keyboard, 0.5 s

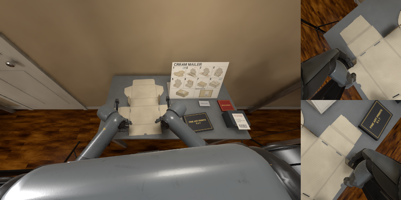R 64 642 225, -70 71 -4, 71 70 4, 40, tips 17 18 124, 26 77 125, 6 72 123, -15 78 121. L -141 642 213, 70 72 4, 72 -70 5, 23, tips 18 -31 121, 26 -68 123, 6 -73 122, -15 -78 121. Base. Head -6 58. Camera 1523, 0 85 53, 100 0 0

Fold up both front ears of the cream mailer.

R> a23 f42 s2 l2 x23 thumb -1 -4 1 middle 0 -3 1 ring 0 -4 0 L> d23 f42 w2 j2 z10 thumb -2 17 5 index 1 -10 2 middle 0 2 1 ring 0 4 0
